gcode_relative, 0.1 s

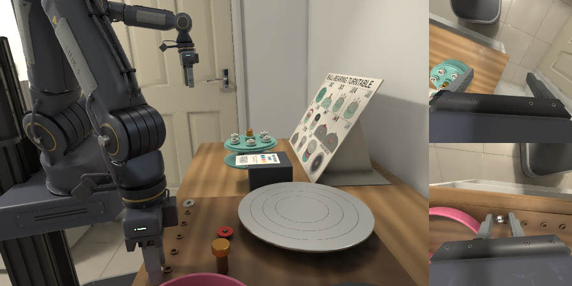R 239 -464 27, 0 0 -100, 10 99 0, 33. L 402 262 267, 0 0 -100, 0 100 0, 110. Base. Camera 282 -843 329, 17 95 -28, 98 -20 -8

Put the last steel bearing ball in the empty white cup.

T1 G91 G1 X0.0 Y0.0 Z0.0 A0.1 B0.1 C0.0 S0.0
